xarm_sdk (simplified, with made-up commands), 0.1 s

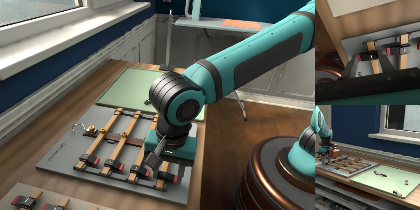R 734 426 40, 0 0 -100, 99 -12 0, 49. Base. Camera 738 764 467, 7 -83 -55, -99 -12 4
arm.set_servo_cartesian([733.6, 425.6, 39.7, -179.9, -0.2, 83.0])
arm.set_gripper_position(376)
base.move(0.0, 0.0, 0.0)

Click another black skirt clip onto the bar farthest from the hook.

arm.set_servo_cartesian([733.0, 425.4, 27.8, -179.8, -0.2, 83.0])
arm.set_gripper_position(301)
